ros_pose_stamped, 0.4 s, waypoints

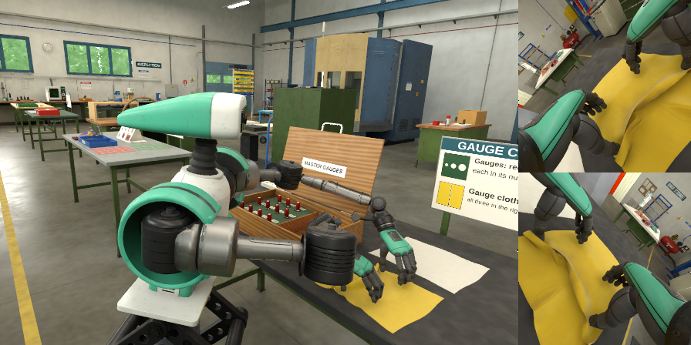R 477 104 19, 9 -2 -100, 92 -38 9, 74, tips 15 2 125, 21 89 126, 4 92 125, -12 92 122, -27 93 108. L 599 206 20, 4 -9 -99, -39 92 -10, 72, tips 16 0 125, 21 -88 126, 4 -87 126, -13 -87 122, -27 -87 109. Base. Camera 257 -743 573, -9 96 -25, 99 10 3
right_pose: {position: {x: 0.4772, y: 0.1043, z: 0.0191}, orientation: {x: 0.831, y: 0.555, z: 0.031, w: 0.035}}
right_gripper: {position: 0.0738}
right_thumb: {thumb_x: 0.0151, thumb_y: 0.0016, thumb_z: 0.1248}
right_index: {index_x: 0.0209, index_y: 0.0885, index_z: 0.1263}
right_middle: {middle_x: 0.0044, middle_y: 0.0923, middle_z: 0.1255}
right_ring: {ring_x: -0.0125, ring_y: 0.0919, ring_z: 0.1219}
right_little: {little_x: -0.0275, little_y: 0.0929, little_z: 0.1078}
left_pose: {position: {x: 0.5987, y: 0.2062, z: 0.0196}, orientation: {x: -0.200, y: 0.978, z: -0.050, w: 0.013}}
left_gripper: {position: 0.0721}
left_thumb: {thumb_x: 0.0155, thumb_y: -0.0005, thumb_z: 0.1248}
left_index: {index_x: 0.0208, index_y: -0.0879, index_z: 0.1258}
left_middle: {middle_x: 0.0040, middle_y: -0.0873, middle_z: 0.1256}
left_ring: {ring_x: -0.0126, ring_y: -0.0869, ring_z: 0.1217}
left_little: {little_x: -0.0270, little_y: -0.0869, little_z: 0.1092}
base: {forward: 0.0000, left: 0.0000, turn_left: 0.000}

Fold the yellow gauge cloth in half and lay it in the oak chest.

right_pose: {position: {x: 0.4754, y: 0.1050, z: 0.0149}, orientation: {x: 0.833, y: 0.551, z: 0.033, w: 0.040}}
right_gripper: {position: 0.0674}
right_thumb: {thumb_x: 0.0147, thumb_y: 0.0013, thumb_z: 0.1248}
right_index: {index_x: 0.0210, index_y: 0.0890, index_z: 0.1257}
right_middle: {middle_x: 0.0044, middle_y: 0.0898, middle_z: 0.1255}
right_ring: {ring_x: -0.0124, ring_y: 0.0902, ring_z: 0.1209}
right_little: {little_x: -0.0283, little_y: 0.0915, little_z: 0.1083}
left_pose: {position: {x: 0.5971, y: 0.2112, z: 0.0153}, orientation: {x: -0.199, y: 0.979, z: -0.053, w: 0.011}}
left_gripper: {position: 0.0629}
left_thumb: {thumb_x: 0.0157, thumb_y: -0.0089, thumb_z: 0.1260}
left_index: {index_x: 0.0208, index_y: -0.0825, index_z: 0.1258}
left_middle: {middle_x: 0.0040, middle_y: -0.0821, middle_z: 0.1256}
left_ring: {ring_x: -0.0126, ring_y: -0.0817, ring_z: 0.1217}
left_little: {little_x: -0.0271, little_y: -0.0835, little_z: 0.1091}
base: {forward: 0.0002, left: -0.0003, turn_left: -0.001}
